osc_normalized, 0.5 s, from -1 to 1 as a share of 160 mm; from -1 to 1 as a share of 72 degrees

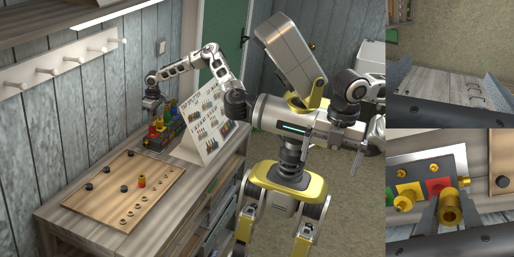R -100 -661 959, 0 0 -100, 100 5 0, 30. L 381 135 1311, 0 0 -100, 0 100 0, 110. Base. Camera 1250 156 1857, -78 -35 -51, -44 89 6

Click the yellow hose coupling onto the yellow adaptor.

[-0.562, -0.088, 0.070, -0.001, 0.000, -0.032, 0.71, 0.000, 0.000, 0.000, 0.000, 0.000, 0.000, -1.00, 0.000, 0.000, 0.000]
